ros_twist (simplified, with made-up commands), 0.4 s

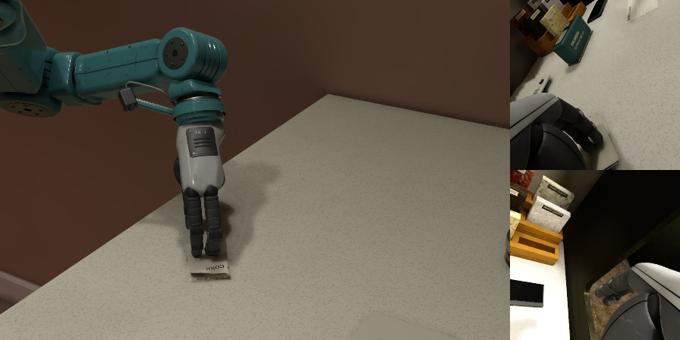R 483 52 214, 0 0 -100, 100 0 0, 96, tips 15 -12 123, 21 106 124, 4 106 125. L 122 465 22, -5 0 -100, -99 13 5, 46, tips 15 -16 124, 21 -77 126, 4 -77 125. Camera 855 221 470, -83 36 -42, 39 92 3

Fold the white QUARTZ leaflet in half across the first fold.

right_twist: {linear: {x: 0.000, y: 0.000, z: 0.000}, angular: {x: 0.00, y: 0.00, z: 0.00}}
right_gripper: {position: 0.096}
right_thumb: {thumb_x: 0.000, thumb_y: 0.000, thumb_z: 0.000}
right_index: {index_x: 0.000, index_y: 0.000, index_z: 0.000}
right_middle: {middle_x: 0.000, middle_y: 0.000, middle_z: 0.000}
left_twist: {linear: {x: -0.006, y: 0.011, z: 0.052}, angular: {x: -0.01, y: -0.01, z: 0.00}}
left_gripper: {position: 0.049}
left_thumb: {thumb_x: 0.000, thumb_y: 0.005, thumb_z: 0.000}
left_index: {index_x: 0.000, index_y: 0.000, index_z: 0.000}
left_middle: {middle_x: 0.000, middle_y: -0.005, middle_z: -0.001}
